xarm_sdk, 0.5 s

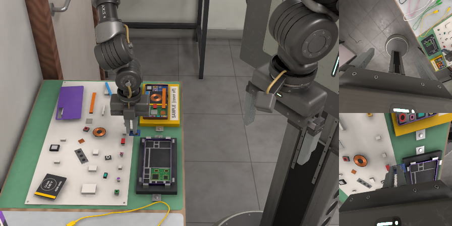R 332 -387 58, 1 0 -100, -76 64 -1, 8. L 368 120 446, 0 0 -100, 0 -100 0, 110. Base. Camera 840 398 957, -48 -57 -67, -77 63 1
right.set_servo_cartesian([331.7, -387.5, 57.9, -179.6, 0.0, -130.1])
right.set_gripper_position(65)
left.set_servo_cartesian([367.9, 120.3, 445.5, -179.9, 0.0, 0.1])
left.set_gripper_position(850)
base.move(0.0, 0.0, 0.0)

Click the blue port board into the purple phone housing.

right.set_servo_cartesian([276.2, -313.0, 45.6, -180.0, 0.1, -130.1])
right.set_gripper_position(57)
left.set_servo_cartesian([368.1, 120.5, 445.4, -180.0, 0.0, 0.1])
base.move(0.1, 0.0, 0.0)
